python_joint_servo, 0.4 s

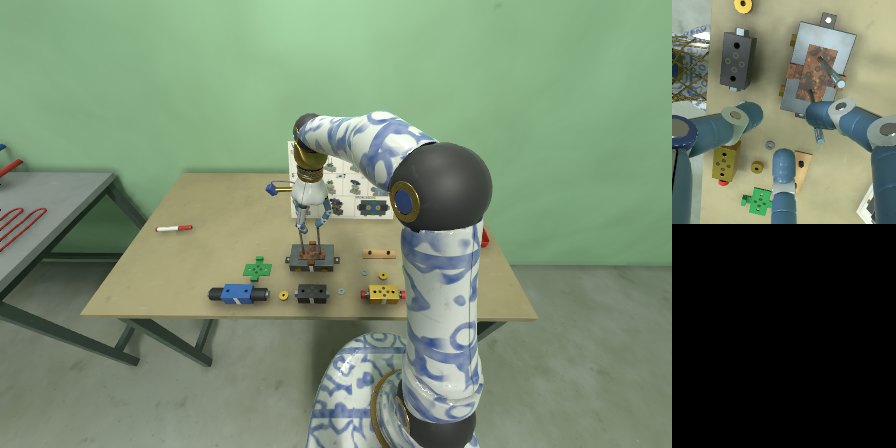R joints -14 22 15 89 2 72 45, 462 227 242, -10 10 -99, 94 -30 -12, 35, tips 0 -25 146, 22 13 146, -22 13 146. Torso joints 569. Base. Head 0 48. Camera 19 151 732, 67 0 -74, 0 -100 0
arm.servo_j([-0.238, 0.380, 0.268, 1.560, 0.041, 1.252, 0.793])
arm.gripper.move(0.035)
arm.move_thumb(0.000, -0.025, 0.146)
arm.move_index(0.022, 0.013, 0.146)
arm.move_middle(-0.022, 0.013, 0.146)
torso.move(0.569)
base.move(0.000, 0.000, 0.000)
head.move(0.001, 0.839)

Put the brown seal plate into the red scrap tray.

arm.servo_j([-0.215, 0.592, 0.228, 1.278, 0.064, 1.311, 0.823])
arm.gripper.move(0.031)
arm.move_thumb(0.000, -0.022, 0.145)
arm.move_index(0.020, 0.011, 0.146)
arm.move_middle(-0.020, 0.012, 0.146)
